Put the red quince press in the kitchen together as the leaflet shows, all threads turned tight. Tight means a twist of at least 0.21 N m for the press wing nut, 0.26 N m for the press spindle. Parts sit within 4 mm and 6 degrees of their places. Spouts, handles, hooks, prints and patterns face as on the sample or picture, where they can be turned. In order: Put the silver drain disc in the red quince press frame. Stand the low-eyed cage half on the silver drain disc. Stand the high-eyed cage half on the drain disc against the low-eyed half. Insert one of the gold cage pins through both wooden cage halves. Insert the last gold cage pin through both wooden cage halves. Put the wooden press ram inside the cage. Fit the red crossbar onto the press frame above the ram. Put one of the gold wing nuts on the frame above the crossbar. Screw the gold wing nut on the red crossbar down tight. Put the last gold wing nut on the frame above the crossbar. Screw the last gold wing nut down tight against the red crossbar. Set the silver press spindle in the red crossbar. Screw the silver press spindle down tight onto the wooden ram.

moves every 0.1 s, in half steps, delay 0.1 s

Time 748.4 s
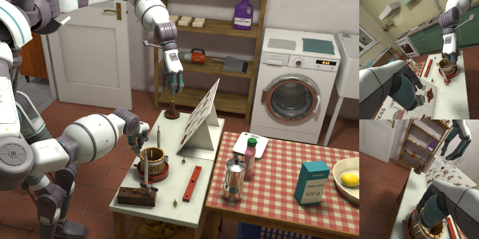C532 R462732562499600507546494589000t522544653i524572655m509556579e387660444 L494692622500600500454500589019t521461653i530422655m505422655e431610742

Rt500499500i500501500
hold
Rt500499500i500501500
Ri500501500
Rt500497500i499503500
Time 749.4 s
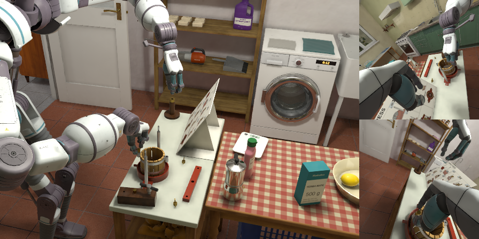C532 R462732562499600507546494589012t522535653i523581655m509554587e387660444 L494692622500600500454500589019t521461653i530422655m505422655e431610742

Rm500500503
Rm500500503
Rm500500503
Rm500500503
hold
R500496500t500499500i500501499m500500502
R500476500500498500500t500495500i500504499
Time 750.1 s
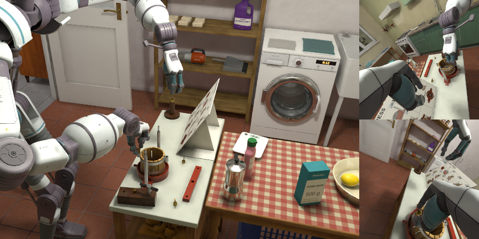C532 R462732562499600507546494589012t522535653i523581655m509554592e387660444 L494693622500600500454500589019t521461653i530422655m505422655e431610742

R501456496498492498500t500494500i499506500
R500444482495482493500
R498444463495470487500
R498452434494460482500
R498466407494452480500e464436459 L500500500
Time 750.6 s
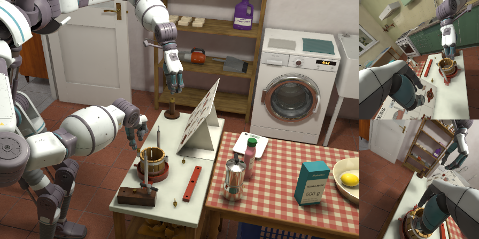C532 R462719555508600503527495596021t521529653i522587655m509554593e385650439 L494693622500600500454500589019t521461653i530422655m505422655e431609742

R498480389497448479500
R497496383497448479500
R499516387498452479500
R499534395502458484500
R499558414502474490500
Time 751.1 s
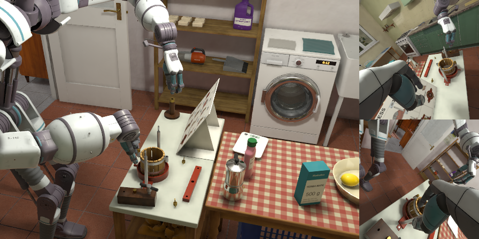C532 R462719526525597508482496598021t521529653i522587655m509554593e371640430 L494692622500600500454500589019t521461653i530422655m505422655e431610742

R501574433
R499582457e497516505
R501576476e507518508
R500560490
R497544495
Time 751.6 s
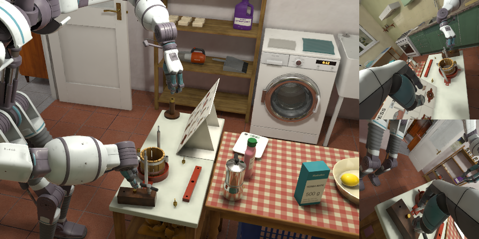C532 R462738516525596510478496597021t521529653i522587655m509554593e370645432 L494693622500600500454500589019t521461653i530422655m505422655e431610742

R500520498498500500500
hold
R500500502
hold
R500502500t500502500i500497500
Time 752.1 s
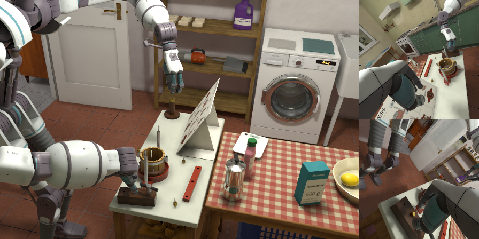C532 R462741515525596509478496597021t521529653i522587655m509554593e370646432 L494693622500600500454500589019t521461653i530422655m505422655e431610742

R500510500t500505500i501494500
R502520502t500509500i501491500
R502528502t500511500i501489500
R500530500t500511500
R498520500t500508500i501494500
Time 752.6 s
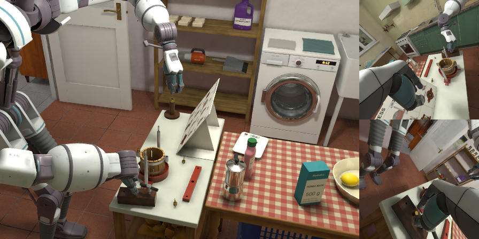C532 R463746516525596509478496597004t522540653i524575655m509554593e371649433 L494693622500600500454500589019t521461653i530422655m505422655e431610742

Rt500503500i501496500
Rt501500499i501497499
R500504500t501504498i501493497m500500498
Rt502509497i502489496m500499496
Rt502511497i502489497
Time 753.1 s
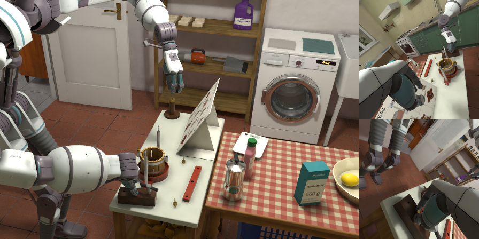C532 R463747516526596509478497598000t521542653i524572654m509554591e371649433 L494693622500600500454500589019t521461653i530422655m505422655e431610742

Rm500500496
Ri501490497m500500496
Rm500500496
Rm500500496
R500502500
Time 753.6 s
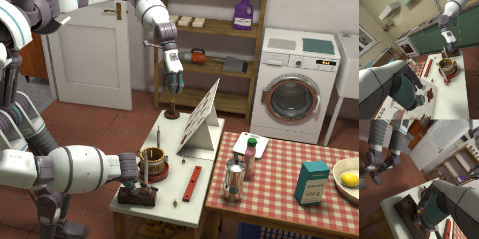C532 R462747516526596509478497597000t521543653i524571655m509554585e371649433 L494693622500600500454500589019t521461653i530422655m505422655e431610742

Rm500500496
R500500500
R500478500m500500496
R500450500t502509498i501493498m500501497
R502414500t502505499i501496499
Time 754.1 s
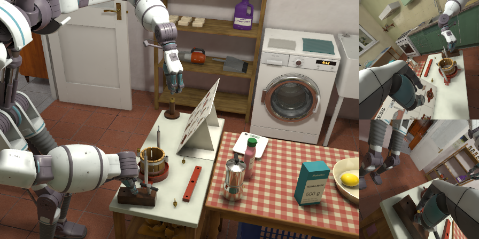C532 R463742516526596509478497597000t521543653i524571655m509554580e370647432 L494693622500600500454500589019t521461653i530422655m505422655e431610742

R503392503500504500500t501504499i500497499m500501500e490450481
R517380508502506500500m500501501e497452485
R530388513504506501500t501506498i501494498e508464492
R549412519504506501500t501507498i501493498
R562442526502506502500t501508498i501492498m500500499
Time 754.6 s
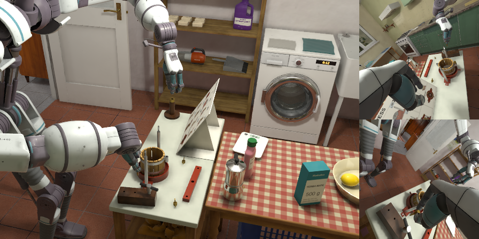C532 R468714518526596509483495598001t522543653i524572655m509556580e371637430 L494692622500600500454500589019t521461653i530422655m505422655e431610742

R582470539502506502500t501509498i501491497
R592488555502508500500t501510497i502489496
R583500576502508498500t501509498i502491497
R565502596502508498500t501510497i501490497e580528545
R540506607502508498500i501490497e570524542
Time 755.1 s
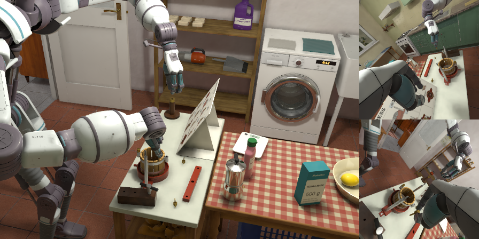C532 R489710535525596510489493599000t522543653i524572655m509556579e391645439 L494693622500600500454500589019t521461653i530422655m505422655e431610742

R521512607502508498500e559524540
R507534588
R503546562
R500550535
R499540514
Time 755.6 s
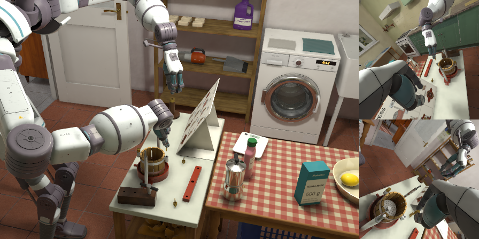C532 R492719555526596510492492599000t522543653i524572655m509556579e402653448 L494693622500600500454500589019t521461653i530422655m505422655e431610742

R499522504
Rt501506498i501493498
Rt501503499i501496499
Rm500500501
Rm500500502
R502504498498500502500t500504499
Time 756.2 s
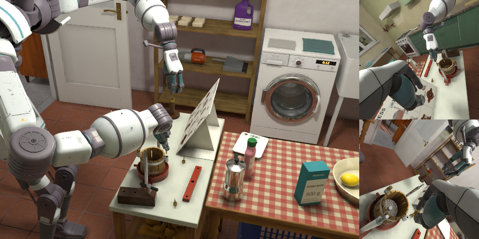C532 R492721555526596510493492599001t522542653i524572655m509556579e402654449 L494692622500600500454500589019t521461653i530422655m505422655e431610742

R505510497495500503500
R502514498495500503500
R502516500
hold
R500504500
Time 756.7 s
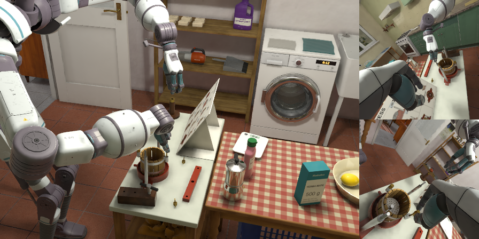C532 R493724555525597507493494600001t522542653i524572655m509556581e403655450 L494693622500600500454500589019t521461653i530422655m505422655e431610742

hold
hold
R500510502
R500518502
R498526500
R500526500
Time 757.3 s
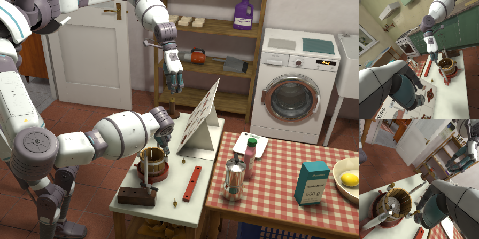C532 R493727555525597507493494600001t522542653i524572655m509556581e403656451 L494693622500600500454500589019t521461653i530422655m505422655e431610742

R498524500e502504502
R498518500
R500508498
hold
hold
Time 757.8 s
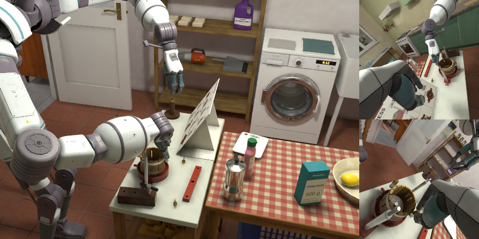C532 R492732555525597507493494600001t521542653i524572655m509556581e403657451 L494693622500600500454500589019t521461653i530422655m505422655e431610742

hold
Rt500503499i500497499m500500501
Rt500501500i500499500
Rt500499500i500501500m500500499
Rm500500499
Rt500499500i500501500
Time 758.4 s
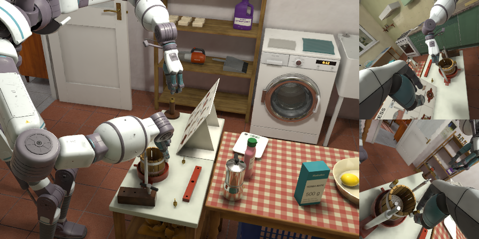C532 R492732555525597507493494600003t521541653i524574655m509556581e403657451 L494693622500600500454500589019t521461653i530422655m505422655e431610742

Rt500499500i500501500
Rt500497500i499503500
Rt500494500i499507500m500500502
Rm500501505
Rt500497500m500499508
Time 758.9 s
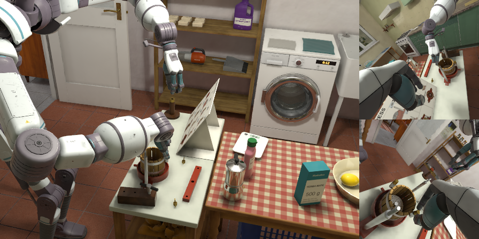C532 R492732555525597507493494600009t521537653i524578655m509555581e403657451 L494693622500600500454500589019t521461653i530422655m505422655e431610742

Rm500500505
hold
Rm499500503
Rm499500503
hold
Rm500500502
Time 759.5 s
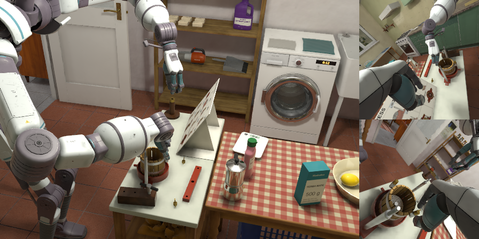C532 R492732555525597507493494600013t521535653i523581655m508555590e403657451 L494693622500600500454500589019t521461653i530422655m505422655e431610742

Rm500500502
R500496500 L500498502t500502500i500499500m500499500
R500474500500502500500m500499502 L500484508t500505500i500495500m500495500
R499446494500508502500 L500472518500498500500t500509500i500492500m500492500
R495420474499518506500 L499480541t500511500i500489500m500489500
R489410450498528510500 L496502563498498500500t500511500i500489500m500489500
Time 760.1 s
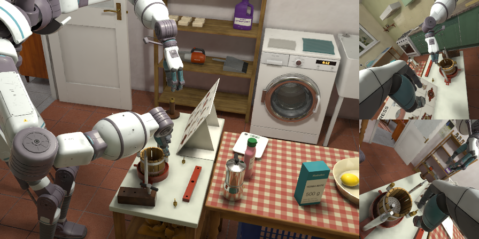C532 R492722553523597506499494600012t521535653i523581655m508554593e402653448 L494689626500600500454500589034t521469653i530415655m505415655e427609745

R484410423498534510500e451434446 L497528585498496500500
R480416405500536510500e437432443 L496548600
R479424393499538512500e426436445 L497562604500496500500
R478432388501538515500e423444450 L498570602500496500500
R480434387501538513500e422442456 L498572600500496498500
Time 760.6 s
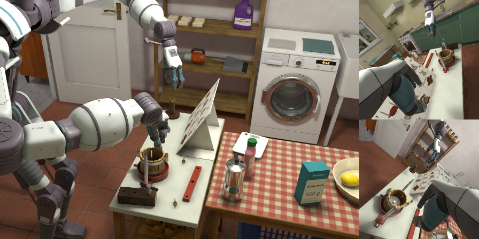C532 R486700528514599499532496595012t521535653i523581655m508554593e385636434 L493701651500600498451502587049t521476653i530407655m505407655e411612755

R478438387501538513500 L499574598498496498500
R478442387504536511500 L498576592498496498500
R479454391504534511500 L498582584500496500500
R484478406502528509500 L498578565500496500500
R487498428503522507500 L500568545
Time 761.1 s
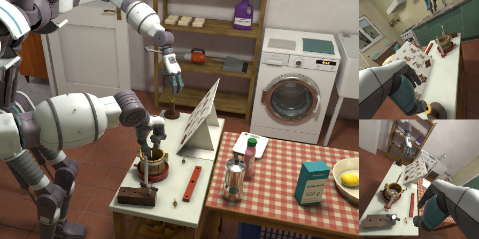C532 R480687499505600499560498580012t521535653i523581655m508554593e365624426 L493721674501600497448503585049t521477653i530407655m505407655e402616759

R492520455503518507500 L503554525
R497528477501512504500 L501538513500498498500e513502495
R500522492500506502500 L499522504e507500497
hold
hold
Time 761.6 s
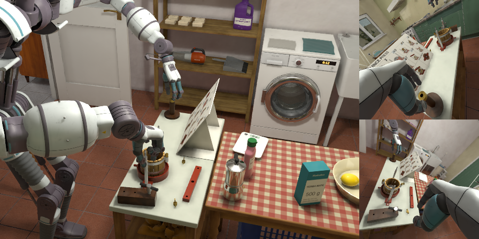C532 R479691493501600500568499573012t521535653i523581655m508554593e361623425 L493730677502600497447504585049t521477653i530407655m505407655e403618758

hold
hold
hold
L500514500t500495500i500505500m500504500
L500528500t500492500i500508500m500507500
L500536500t500489500i500511500m500510500
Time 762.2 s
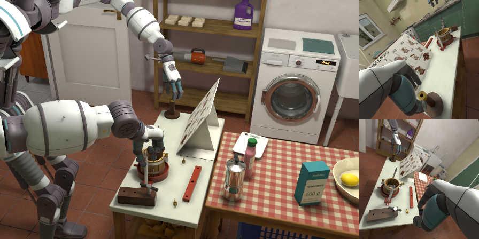C532 R479691493502600500568499574012t521535653i523581655m508554593e361623425 L493732677502600497447504585045t521475653i530409655m505409655e404619757

R500500500 L500534500t500489500i500511500m500511500
L500522500t500491500i500506500m500505500
L498510500t500497500i500506500m500505500
Lt500500499i500503499m500501499
Lt501495498i500507498m501503499
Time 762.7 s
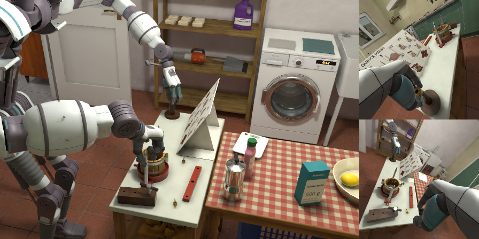C532 R479691493502600500568499574012t521535653i523581655m508554593e361623425 L493738677502600497447504585023t521464654i530421655m505420655e406620756

Lt501488496i500509497m501503498
Lt501486496m500503499
Lt501486496i500509497m500505498
hold
Lm500506498
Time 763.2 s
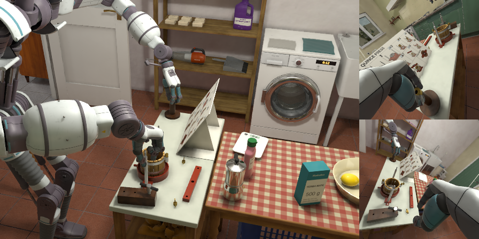C532 R479691493501600500568499574012t521535653i523581655m508554593e361623425 L493738677502600497447504585018t522461652i530425654m506421654e406620756

Lt501487497
hold
Li499508498
Lm501507498
hold
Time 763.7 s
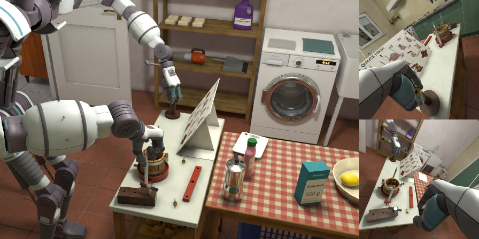C532 R479691493502600500568499574012t521535653i523581655m508554593e361623425 L493738677502600497447504585016t522460652i530427653m505421654e406620757

L500496500t500486496i499507498m501508498
L500478500
L501452496m501509497
L499420485
L495396468t500489497i500503499m501509497
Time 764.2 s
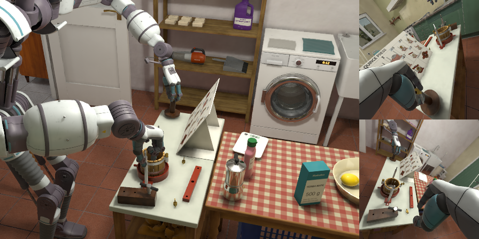C532 R479691493501600500568499574012t521535653i523581655m508554593e361623425 L493731677502600497447504585014t522459652i529429653m505420655e402618758

L492390445t499491497m501508497e488468508
L487402421t499491498i500502500
L485418400t499492498i500501500
L484432388
L484448380t499493498i500500499m501507498
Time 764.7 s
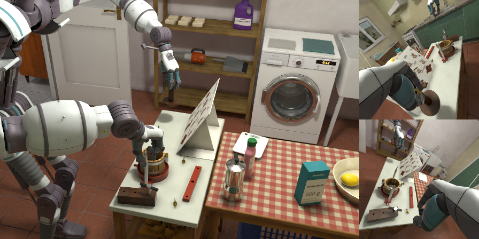C532 R479691493502600500568499574012t521535653i523581655m508554593e361624425 L490706658503600497447504584015t522460653i530429654m505420655e405613758

L483458375t499495499i500499500m501506498
L479462374t499496499e577496460
L479462374t499495499m500508497e582494453
L481462375e586496445
L481462373m500507497e590500438
